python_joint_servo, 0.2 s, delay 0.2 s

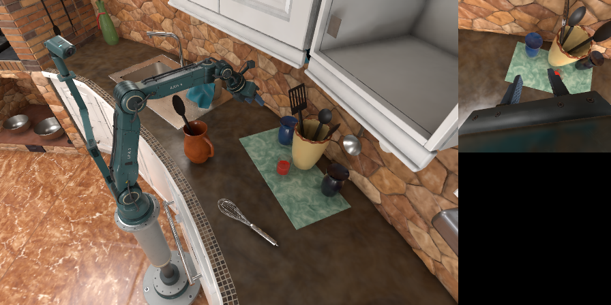R joints 2 14 84 8 43 -24, 566 -51 326, 62 -13 -77, 15 -95 28, 52. Camera -35 -649 921, 42 54 -73, 79 -62 0
arm.servo_j([0.034, 0.244, 1.466, 0.144, 0.746, -0.422])
arm.gripper.move(0.052)

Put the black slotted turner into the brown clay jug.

arm.servo_j([0.082, 0.441, 1.196, 0.220, 0.640, -0.413])
